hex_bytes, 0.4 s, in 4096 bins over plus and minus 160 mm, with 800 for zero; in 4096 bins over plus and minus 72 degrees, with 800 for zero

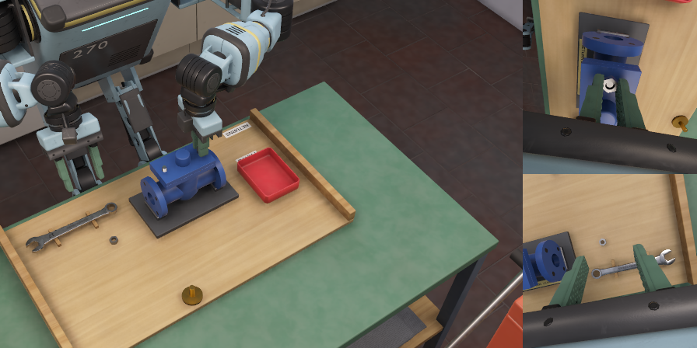R -294 1126 949, 21 92 -32, -83 -1 -55, 55. L -69 1174 1092, 1 100 0, 52 0 -85, 16. Base. Camera 1341, 4 75 66, 100 -5 0

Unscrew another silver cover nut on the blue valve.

8008008008008008007F48008008008007FF733B66800800800
